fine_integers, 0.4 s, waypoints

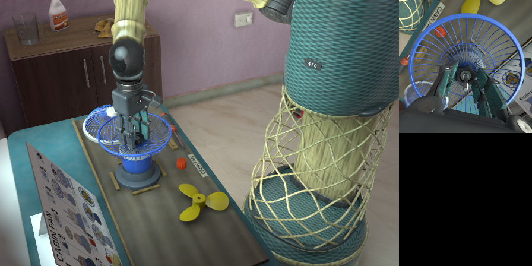R 779 -199 154, -1 0 -100, 100 5 -1, 42. Camera 1383 552 864, -61 -53 -59, -66 75 2
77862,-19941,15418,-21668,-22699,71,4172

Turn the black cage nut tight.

77900,-19683,15237,-29609,-10712,80,3207
